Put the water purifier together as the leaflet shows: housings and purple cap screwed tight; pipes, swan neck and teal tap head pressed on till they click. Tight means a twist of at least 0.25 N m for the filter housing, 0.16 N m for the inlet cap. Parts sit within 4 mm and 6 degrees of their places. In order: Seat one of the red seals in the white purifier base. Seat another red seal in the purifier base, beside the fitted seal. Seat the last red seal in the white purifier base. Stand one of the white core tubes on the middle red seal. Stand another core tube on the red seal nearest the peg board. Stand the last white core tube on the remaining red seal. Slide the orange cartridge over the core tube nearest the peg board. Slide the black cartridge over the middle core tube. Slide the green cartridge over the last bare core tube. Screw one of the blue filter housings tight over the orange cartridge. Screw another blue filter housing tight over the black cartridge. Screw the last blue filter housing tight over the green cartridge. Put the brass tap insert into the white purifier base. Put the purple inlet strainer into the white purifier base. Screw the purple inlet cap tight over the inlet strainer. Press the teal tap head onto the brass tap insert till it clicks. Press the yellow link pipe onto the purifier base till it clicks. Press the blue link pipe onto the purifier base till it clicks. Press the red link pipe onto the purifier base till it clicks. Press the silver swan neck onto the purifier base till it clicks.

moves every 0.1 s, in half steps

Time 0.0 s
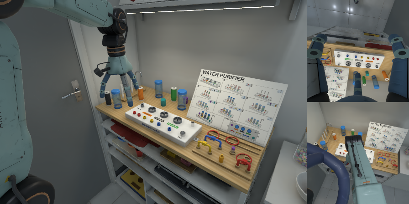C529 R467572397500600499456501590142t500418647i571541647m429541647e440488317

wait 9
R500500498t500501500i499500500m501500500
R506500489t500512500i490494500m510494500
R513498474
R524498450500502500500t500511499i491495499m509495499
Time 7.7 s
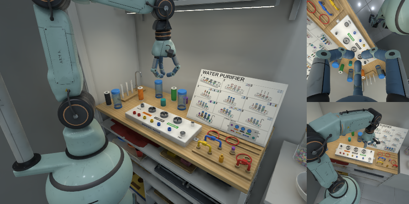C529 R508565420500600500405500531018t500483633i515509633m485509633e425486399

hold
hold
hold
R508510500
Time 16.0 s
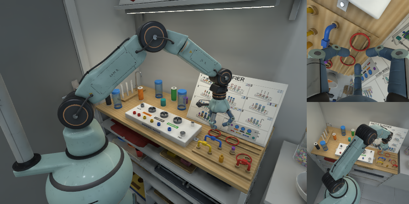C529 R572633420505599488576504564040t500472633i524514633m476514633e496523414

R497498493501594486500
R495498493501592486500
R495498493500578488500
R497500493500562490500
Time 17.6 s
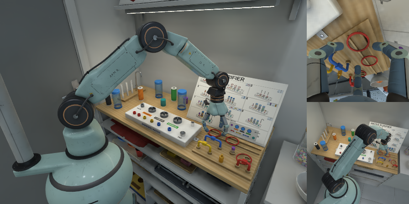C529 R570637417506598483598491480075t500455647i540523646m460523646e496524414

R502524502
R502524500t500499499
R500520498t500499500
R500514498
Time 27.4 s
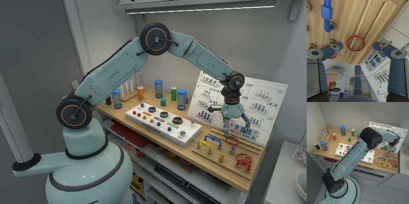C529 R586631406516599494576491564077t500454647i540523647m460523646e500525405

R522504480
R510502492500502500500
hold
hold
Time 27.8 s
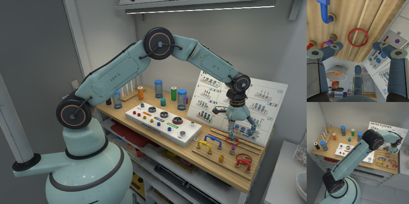C529 R589631403516598494578491562077t500454647i540523647m460523646e502527403

hold
R500508500
R500518502
R500528502498498498500
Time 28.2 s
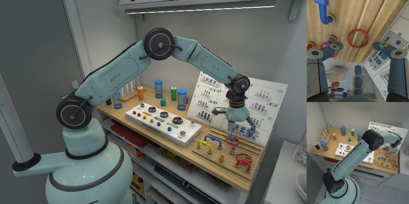C529 R589633404516598494578491562077t500454647i540523647m460523646e503528404

R500534502
R502534500500500500500
R504528499
R504520499
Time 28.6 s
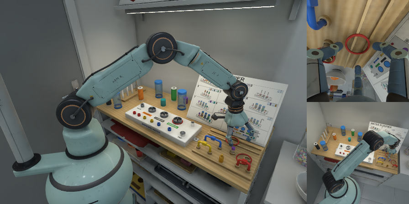C529 R589640404517598493578491562077t500454647i540523647m460523646e505532404

R502514498
hold
R500502500
hold
hold
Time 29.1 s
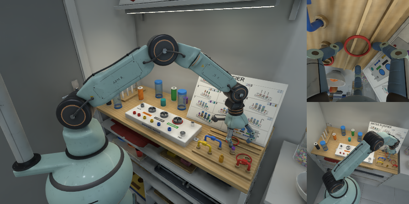C529 R589642404517598493578491562077t500454647i540523647m460523646e505533404

Rt500505500i496497500
hold
hold
Ri498499500
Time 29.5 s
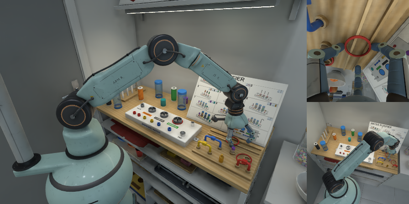C529 R589642404517598493578491562071t500458647i536521647m460523646e505533404

hold
Rt500501500
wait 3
R500498500
R500496500
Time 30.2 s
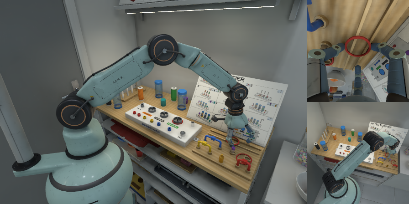C529 R589642404517598493578491562070t500458647i536521647m460523646e505533404

R500486500
R497476504500496500500
R484468517498488502500
R470464537497480504500
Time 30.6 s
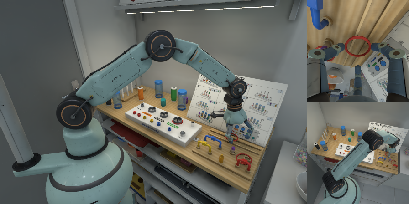C529 R587636406517598493574492567070t500458647i536521647m460523646e503529405

R452466556497470505500
R435472569496464507500
R423480568496460509500
R418488565498456510500
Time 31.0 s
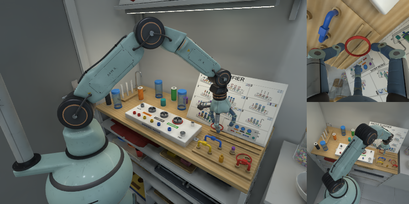C529 R572631421513599495552497585070t500458647i536521647m460523646e495520411

R416492563498456508500
R414494560498456508500
R414496560498454510500
R414496560498454508500
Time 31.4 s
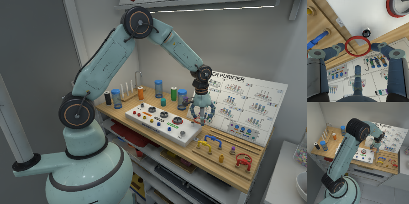C529 R553630434509600498520501598070t500458647i536521647m460523646e484512417

R414498560500458508500
R413498560500460508500
R410500564501460506500
R409502565501462506500
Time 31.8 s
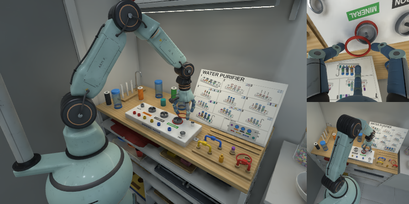C529 R534629448505600500489501599070t500458647i536521647m460523646e474507423

R410504564501468506500
R413504560501472504500
R422506554502480502500
R434508546502486502500
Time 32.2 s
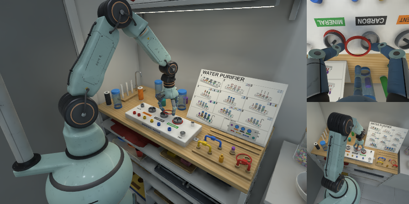C529 R516631461503600501471500596070t500458647i536521647m460523646e464504428

R457506530
R474504517502498502500
hold
R498500502i499499500
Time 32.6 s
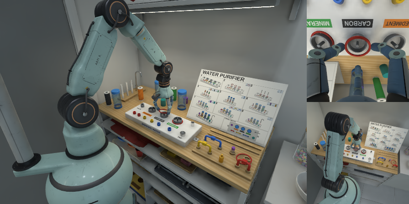C529 R511631464502600502469499595070t500458647i536521647m460523646e461503430

hold
hold
R502504500502500500500
R504508501504500499500
R504510501504500499500
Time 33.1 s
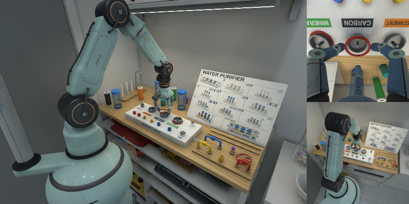C529 R511632464502600503469498595070t500458647i536521647m460523646e462503430

R504510501504500499500
R502508500
R500506500i501500500
R500506500
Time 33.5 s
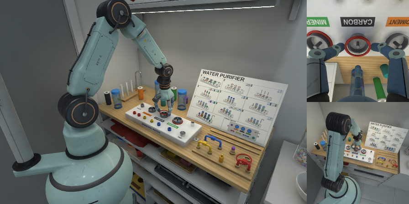C529 R511634464503600505469496595070t500458647i536521647m460523646e463504430

R500508500
R498508498
R495506497500500498500t500501499i499499499
R495504497505500495500t500502499
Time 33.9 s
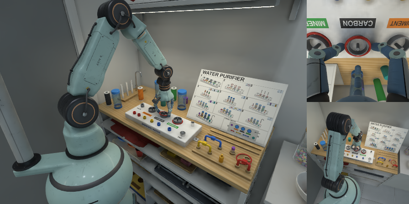C529 R511635464503600505469496595071t500458647i536521647m460523646e463505430

R498502498507500493500i498498499
R498502498510500492500t500502500i498498500
R500502500512500490500i498498501
R500502498507500493500t500501501
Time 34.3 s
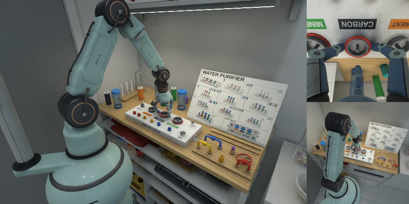C529 R511636464510599512468491594070t500459646i536521646m460523646e462503429

R500502498503500496500i498498501
Rt500501501
Rt500502501
hold
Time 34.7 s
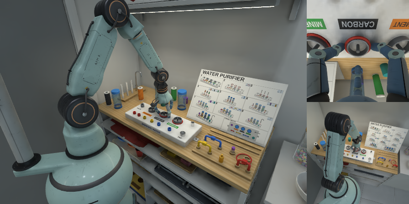C529 R511636464511598514468491594070t500458648i536521648m460523646e462503429

hold
Rt500500499i500500499
R500498500i499500500
Rt500497500i502501500m498501500
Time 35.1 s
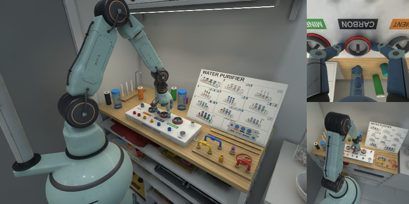C529 R511636464511598514468491594071t500458647i536521647m460523646e461503428

R500496500t500496500i504502500m497502500
R500494500m498501500
R500490500t500496500i504502500
R500484500t500497499
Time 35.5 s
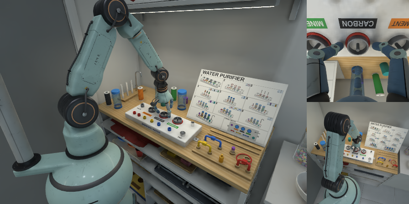C529 R511635464511598514468491594078t500454648i539523647m458524646e461502428

R500478500i503501499
R500476500t500498499
R500478500
R500488500i501501500
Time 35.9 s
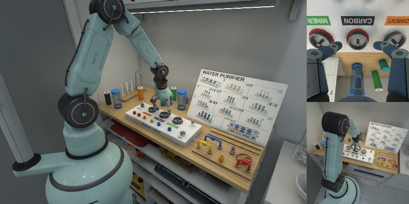C529 R511630464511598514468490594081t500451647i542524646m458524646e458500426

hold
hold
R510500492t500506499i495497499m505497499
R520498480t500512492i490494492m510494492
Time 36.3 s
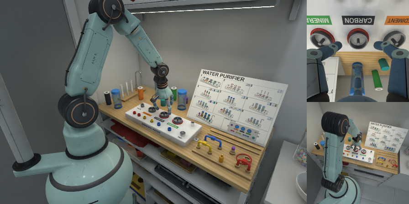C529 R512629463511598514468491594080t500452646i542524647m459524646e458500425

R538498461t500512491i490494491m510494491
R556500442t500512489i488493488m511493488
R572500427498498502500t500511492i490494492m510494492
R580498416495498503500i490494495m510494495
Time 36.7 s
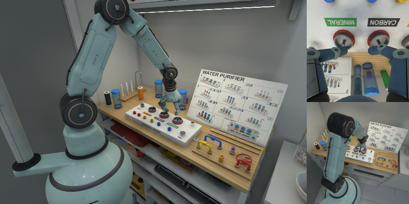C529 R523629451510599514468490594048t500468635i527516635m472516634e465500421

R587498411493500503500i491495498m509495498
R587500409494500501500t500502499i490494499m510494499
R587500411493500503500t500503500i495497500m504498500
R587500411493498503500t500505500i495498500m504498500
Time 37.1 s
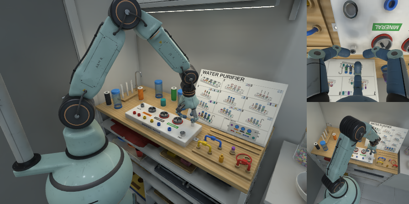C529 R542629432507599510467493594028t500473632i517510633m483510632e476505413

R589502410493498503500t500506500m502499500
R587502411493500503500i498499500
R587502413493500503500t500504500
R584504415493498503500t500504500
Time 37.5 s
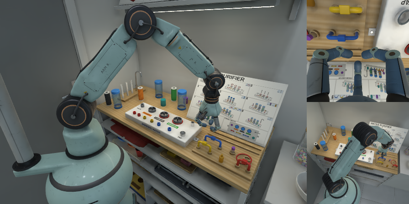C529 R561629412504600506467495594021t500479633i515509633m485509632e490513405

R587508411493498503500t500502499i495497498m504498498
R585510411493500503500t500502500i500499500m501500500
R585514411493500503500t500503498i495497497m505497497
R582518415t500501501i502501501m499501501
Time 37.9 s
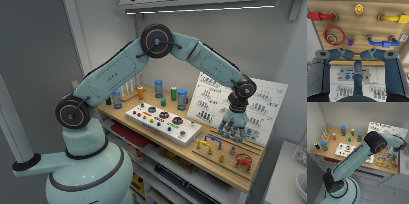C529 R580631392500600502466498594016t500482632i513507632m487508631e503526395

R572518425496500499500
R559516438498500500500
R541512459
R523508478
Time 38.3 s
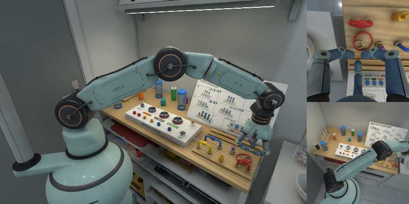C529 R592635378499600501466499594018t500483633i514508633m486509632e511541387

R510504490
hold
hold
hold
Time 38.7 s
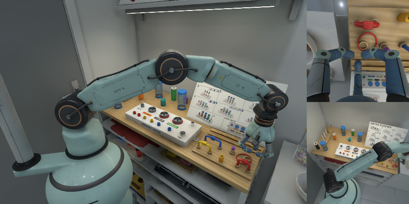C529 R594635377500600501466499594018t500483633i514508633m486509632e512543386

R500508502499500504500
R500518502499500506500
R502526502500500510500
R502532502502500513500
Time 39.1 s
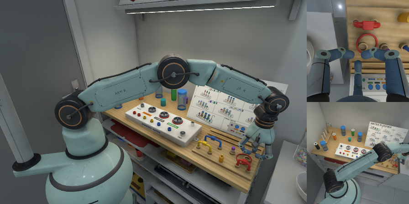C529 R594639377495600500466498594018t500483633i514508633m486509632e514548386

R500532500
R498530500
R498520500500500502500
R500514500
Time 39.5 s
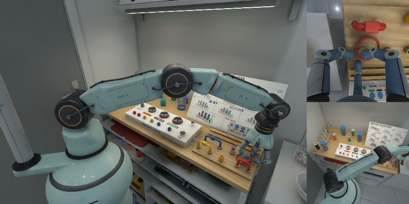C529 R593645377491600501466496594018t500483633i514508633m486509632e516555385

R502506500
hold
hold
R498502500t500506500i495498500m504497501
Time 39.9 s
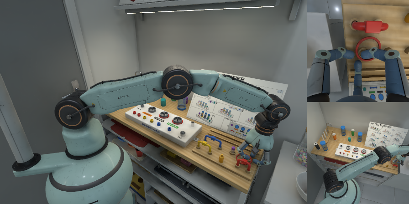C529 R593646377491600501466496594018t500483633i514508633m486509632e516556385

R498504500502500498500
Ri495497500m504497500
Rt500505499i495497499m505497499
Rt500505500i495497500m505497500
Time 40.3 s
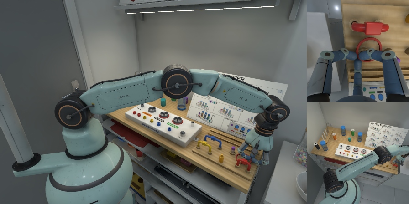C529 R593646377492600502466496594005t500490633i509506633m490505633e516555385

Rt500505500i499499500m505497500
R500498498t500500499i498498498m502499498
R498496500t500502497i495496495m505498495
R498492500t500501497i495496495m504499495
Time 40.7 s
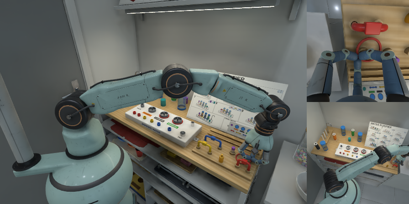C529 R593645377492600502466496594003t500491632i509505633m492504632e516555385

R500486500t500501499i496498497m503500498
R500482500
R500482500
R500482500
